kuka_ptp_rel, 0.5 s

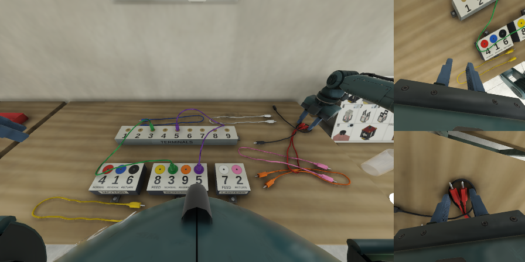R joints 93 51 -109 47 103 -79 58, 555 -500 22, 1 1 -100, -89 -45 -1, 41. L joints 129 100 -98 118 106 -102 -18, 322 419 211, 25 -22 -94, -66 -75 0, 30. Torso joints 353. Base. Head 0 46. Camera 110 0 432, 70 0 -72, 0 -100 0

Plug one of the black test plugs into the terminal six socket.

R: PTP_REL {A1 -0.55, A2 -0.07, A3 0.13, A4 -0.13, A5 0.00, A6 0.41, A7 -0.05}
R: GRIP(24.5)
